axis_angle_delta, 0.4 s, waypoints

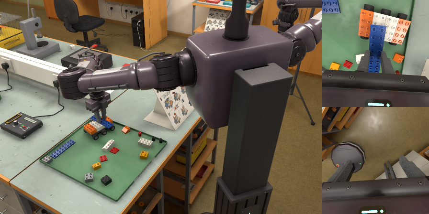R 389 -474 303, 0 0 -100, 0 -100 0, 110. L 455 414 116, 0 0 -100, 54 -84 0, 24. Base. Camera -724 498 970, 78 -25 -57, -32 -95 -3

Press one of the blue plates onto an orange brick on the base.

right position: 0.0 0.0 0.0
left position: 3.2 5.7 -1.5; rotation: 0.00 -0.02 -1.00 6.5; gripper: 0.0
base: 0.0 0.0 0.0
